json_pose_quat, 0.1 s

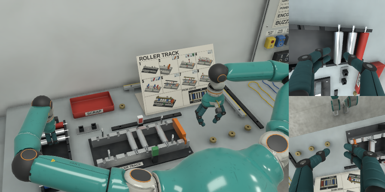R 358 -155 172, 0 1 -100, 17 98 1, 35, tips 0 -26 145, 12 26 146, -12 26 146. L 575 474 67, 26 0 -97, 97 -1 26, 32, tips 0 25 146, 12 -24 147, -12 -24 147. Base. Camera -404 377 1003, 75 -25 -62, -31 -95 0
{"right": {"position": [0.358, -0.155, 0.172], "rotation": [0.001, -0.087, -0.996, -0.005], "gripper": 0.035, "thumb": [0.000, -0.026, 0.145], "index": [0.012, 0.026, 0.146], "middle": [-0.012, 0.026, 0.146]}, "left": {"position": [0.575, 0.474, 0.067], "rotation": [0.093, 0.703, 0.699, 0.091], "gripper": 0.032, "thumb": [0.000, 0.025, 0.146], "index": [0.012, -0.024, 0.147], "middle": [-0.012, -0.024, 0.147]}, "base": [0.000, 0.000, 0.000]}

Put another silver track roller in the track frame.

{"right": {"thumb": [0.000, -0.027, 0.145], "index": [0.012, 0.025, 0.146], "middle": [-0.012, 0.025, 0.146]}, "left": {"position": [0.577, 0.475, 0.064], "rotation": [0.092, 0.704, 0.698, 0.093], "thumb": [0.000, 0.026, 0.146], "index": [0.012, -0.023, 0.147]}}
